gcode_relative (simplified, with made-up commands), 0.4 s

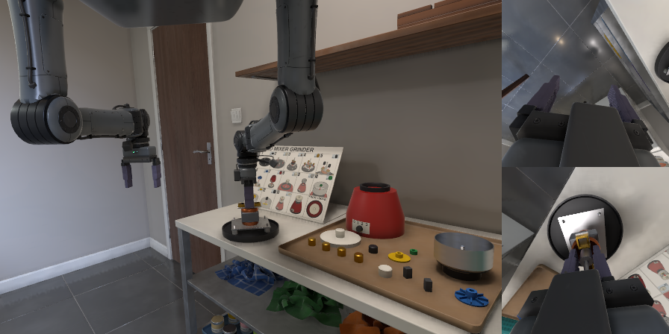R 402 -115 106, 0 0 -100, 99 10 0, 30. L 381 234 189, 0 0 -100, -15 -99 0, 94. Base. Camera -559 -178 365, 99 5 -14, 5 -100 -5

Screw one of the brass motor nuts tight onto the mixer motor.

T1 G91 G1 X0.5 Y0.1 Z17.3
